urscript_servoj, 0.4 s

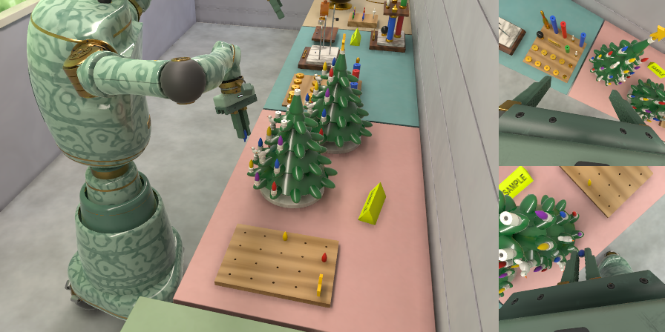R joints 116 43 -111 124 114 -106 163, 448 -217 224, 21 -24 -95, -76 -65 -1, 12. L joints 133 50 -108 95 118 -87 67, 599 278 404, 50 -4 -87, -6 -100 1, 110. Torso joints 288. Base. Camera 399 -1304 901, 5 81 -59, 100 -6 -1
servoj([2.0302, 0.7531, -1.9298, 2.1616, 1.9932, -1.8437, 2.8486]) # right
rq_move(227) # right
servoj([2.3188, 0.8694, -1.8834, 1.6652, 2.0566, -1.5184, 1.1743]) # left
rq_move(0) # left
set_torso([0.288])
set_base([0.000, 0.000, 0.0000])

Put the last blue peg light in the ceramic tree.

servoj([2.1138, 0.4597, -1.9056, 1.8463, 2.2193, -1.8723, 2.9253]) # right
rq_move(241) # right
servoj([2.3181, 0.8700, -1.8830, 1.6648, 2.0570, -1.5178, 1.1729]) # left
